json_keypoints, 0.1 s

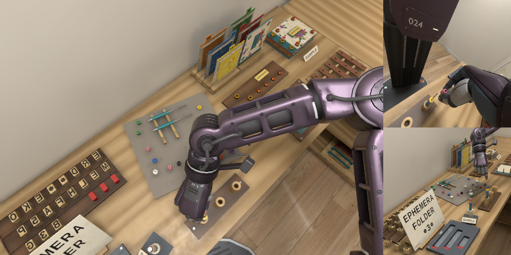R 317 8 171, -16 -14 -98, -66 75 0, 3, tips 13 28 105, 13 49 106, 6 37 58, -8 35 52, -18 33 47. Camera 269 70 737, 39 -18 -90, -37 -93 3
{"arm": {"points": [335.2, 24.6, 288.5, 324.2, -0.8, 171.2, 309.0, 16.4, 171.2], "thumb": [13.4, 27.5, 104.6], "index": [13.1, 49.3, 105.7], "middle": [5.5, 36.9, 58.4], "ring": [-8.0, 34.8, 51.8], "little": [-18.2, 33.2, 46.6]}}

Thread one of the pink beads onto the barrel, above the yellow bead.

{"arm": {"points": [332.9, 22.0, 287.8, 320.7, -2.3, 170.5, 307.5, 12.7, 170.5], "thumb": [13.8, 34.0, 102.9], "index": [14.1, 43.2, 103.9], "middle": [5.5, 36.8, 57.1], "ring": [-8.1, 35.0, 51.6], "little": [-18.1, 33.2, 46.4]}}
